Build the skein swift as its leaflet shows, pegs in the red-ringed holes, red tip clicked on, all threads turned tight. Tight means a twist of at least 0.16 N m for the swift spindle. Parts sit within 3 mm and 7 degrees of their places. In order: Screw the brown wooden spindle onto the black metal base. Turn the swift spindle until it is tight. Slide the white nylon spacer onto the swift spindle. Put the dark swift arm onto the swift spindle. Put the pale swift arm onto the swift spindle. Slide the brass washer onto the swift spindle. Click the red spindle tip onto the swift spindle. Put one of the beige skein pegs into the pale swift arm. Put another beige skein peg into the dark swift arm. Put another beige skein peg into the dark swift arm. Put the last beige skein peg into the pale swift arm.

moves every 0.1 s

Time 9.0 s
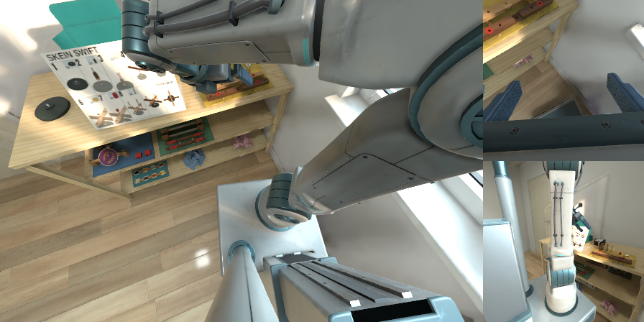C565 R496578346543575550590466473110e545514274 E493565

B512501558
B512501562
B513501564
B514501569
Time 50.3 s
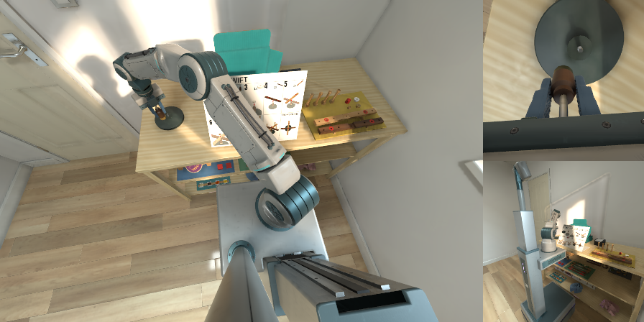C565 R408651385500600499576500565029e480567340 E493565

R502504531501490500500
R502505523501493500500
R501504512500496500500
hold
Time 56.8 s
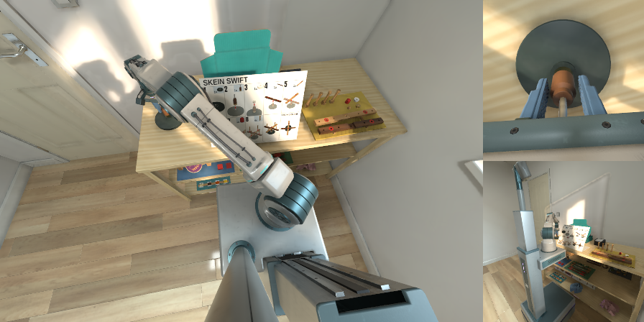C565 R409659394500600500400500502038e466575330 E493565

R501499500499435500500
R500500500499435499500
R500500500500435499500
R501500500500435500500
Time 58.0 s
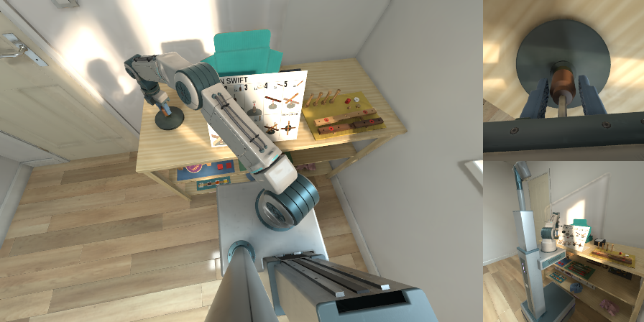C565 R409658394500600500584500446038e476575340 E493565

R500500500500435499500
R499500500500435499500
R500500500500435499500
R501500500499435500500
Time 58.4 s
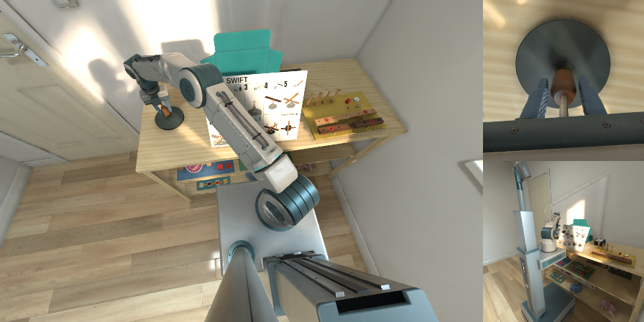C565 R409658394500600500590500543038e477576342 E493565

R500500500499448500500
R500499500500472500500
hold
hold
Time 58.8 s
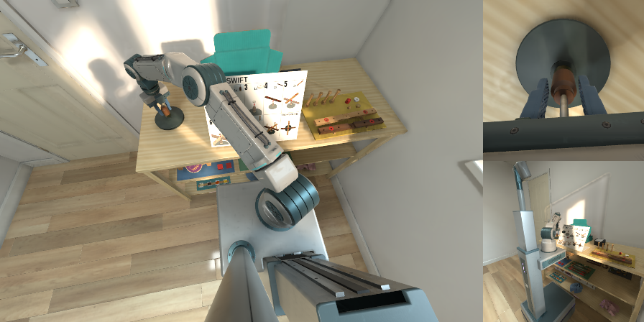C565 R409658394500600500569500572038e479576344 E493565

hold
R500500500500500500462
hold
hold
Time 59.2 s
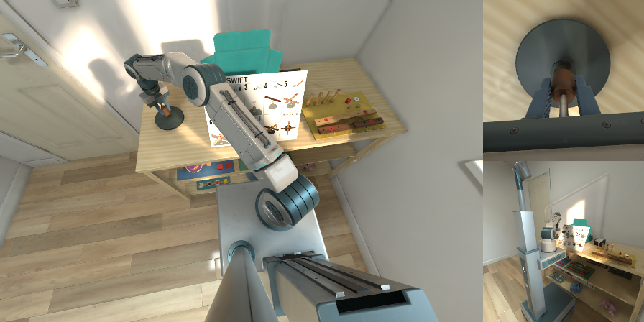C565 R409658394500600500569500572029e479576344 E493565

R500500500
R500500500500505500500
R500500500500525500500
R500500500500548500500
R500500500500562501500
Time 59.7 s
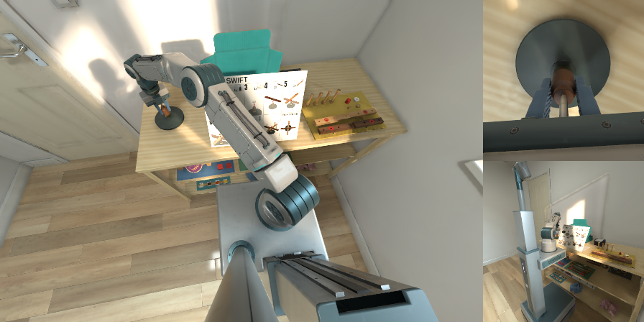C565 R409658394500600500589500547029e478576343 E493565

R500500500500565501500
R501500500500565501500
R501500500501565501500
R501500500501565500500
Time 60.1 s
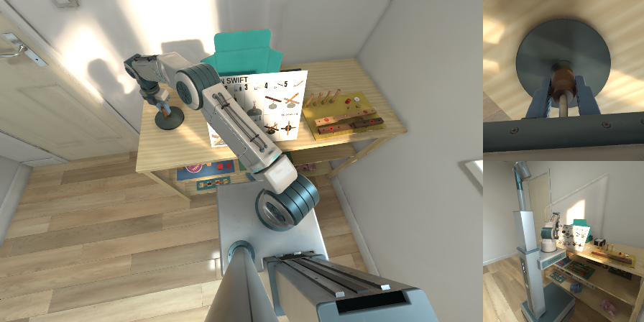C565 R409658394500600500592500460029e475575340 E493565

R501500500500566500500
R501500500500566501500
R501500500501565500500
R501500500501565500500
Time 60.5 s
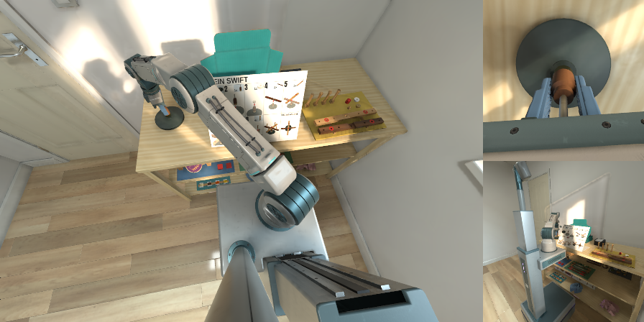C565 R409658394500600499536500407029e473575337 E493565

R501500500501565500500
R501500500501566500500
R501500500501565500500
R501500499501565500500
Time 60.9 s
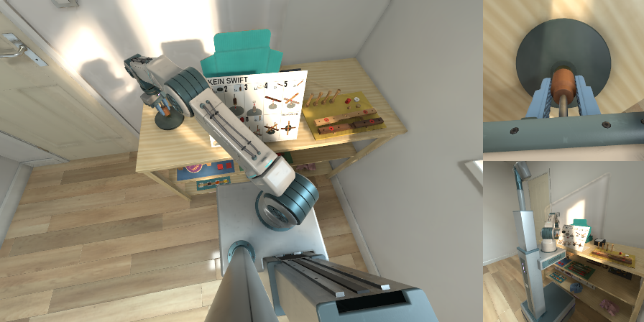C565 R409658394500600499440499420029e470575335 E493565

R501500499501565500500
R501500499501566500500
R501500499501565500500
R501501499501565500500
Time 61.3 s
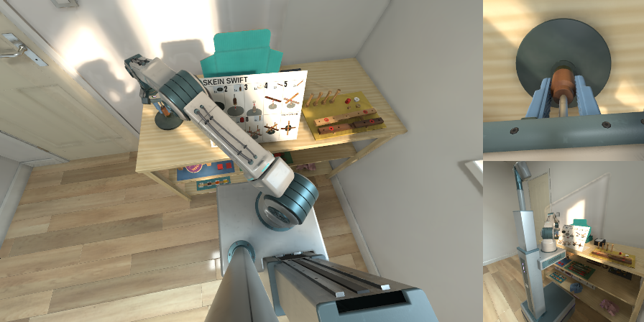C565 R409658394500600499400500497029e467575332 E493565

R501501499501565500500e490502489
R501501499501566500500
R501501499501565500500
R501501499501565500500
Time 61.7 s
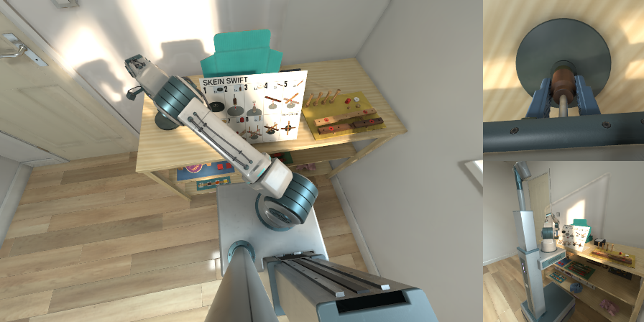C565 R409659394500600499436500577029e464576328 E493565

R500501499501565500500
R500501499501566500500
R500501500501565500500
R500501500501565500500
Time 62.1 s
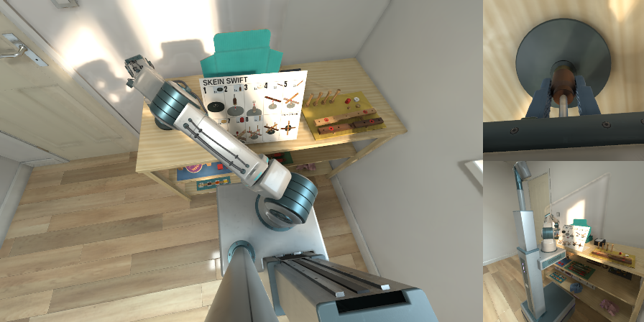C565 R409659394500600499520501598029e461578326 E493565

R500501500501561500500
R500501500501541500500
hold
hold
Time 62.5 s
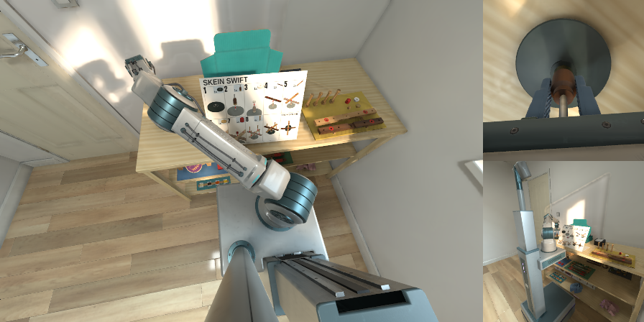C565 R410659394500600500570500571029e460579325 E493565

hold
R500501500501500500510
R500501500501500500509
hold
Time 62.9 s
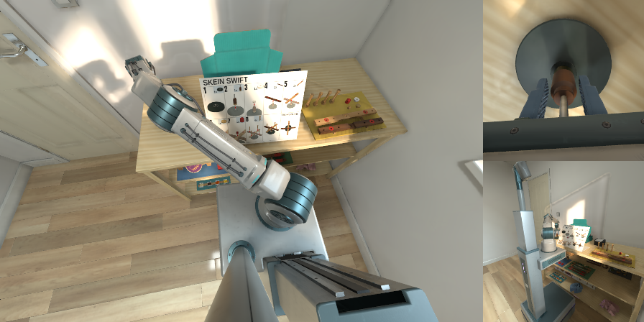C565 R410659394500600500571500571038e460579324 E493565

hold
R500499500500487500500
R500499500500463500500
R500499500500443500500
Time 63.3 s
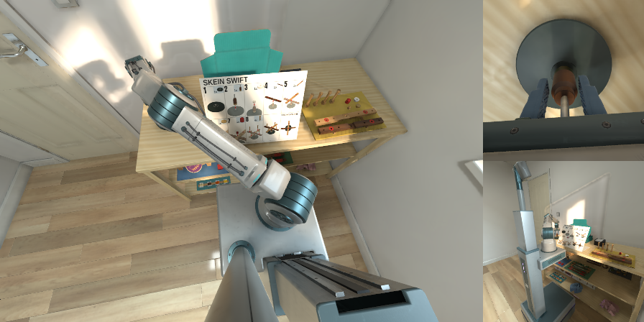C565 R409659394500600500545500589038e460578325 E493565

R501499500500436500500e504496504
R501500501500435500500
R500500500500435499500
R500500500500434499500
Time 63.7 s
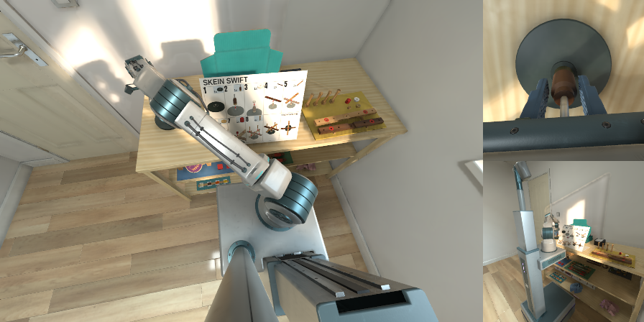C565 R409659394500600500458500591038e462577327 E493565

R500499500500435500500
R501500500500435500500
R500499500500435500500
R500500500500435499500
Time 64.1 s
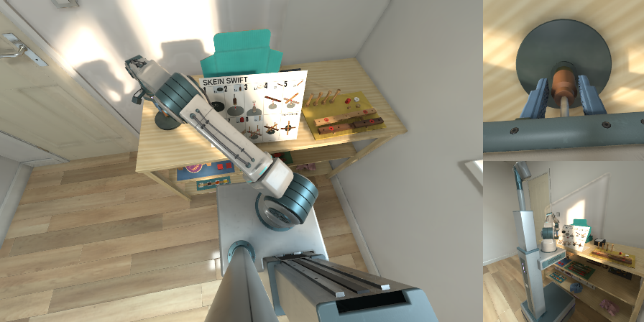C565 R409659394500600500403500524038e465575330 E493565

R500500500500435499500
R501500500500435499500
R501499500500435499500
R500499500500435499500
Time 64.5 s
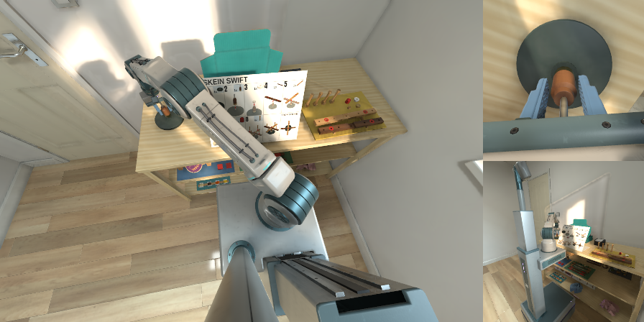C565 R409659394500600500421500439038e468574333 E493565

R500500500499435500500
R500500500499435500500
R501500501500435499500
R500500500500434499500
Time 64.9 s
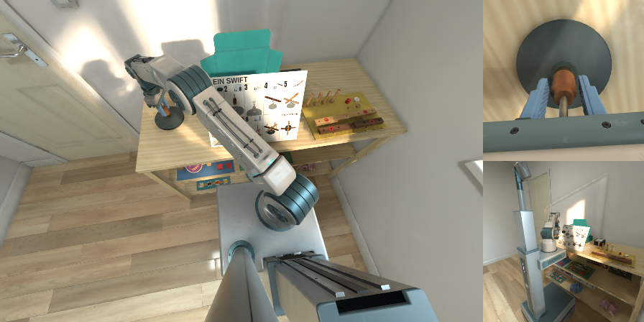C565 R409659394500600500499500400038e472574336 E493565

R500500499500434500500
R500500500500435500500
R501499500500435500500e505499505
R500500500500435499500
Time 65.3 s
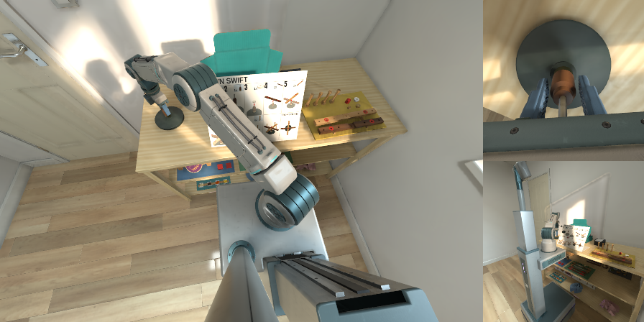C565 R409658394500600500578500437038e474575339 E493565

R500500500500435499500
R500500500500435499500
R501500500500435500500
R500500500499435500500
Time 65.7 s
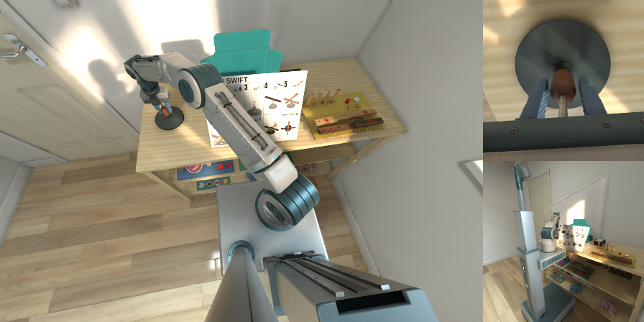C565 R409659394500600500598500522038e477576342 E493565

R500500500499435500500
R500500500500448500500
R500500500500472500500
R500499500
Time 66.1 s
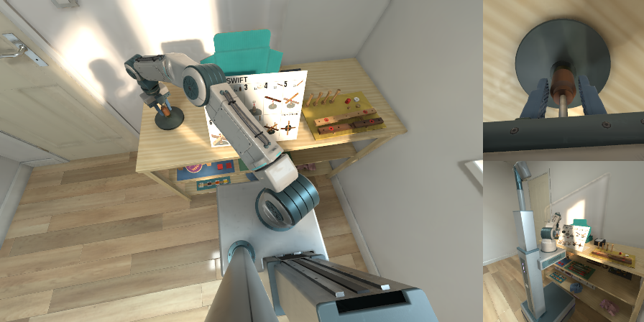C565 R409658394500600500570500572038e479577344 E493565

hold
hold
R501500499500500500462
hold
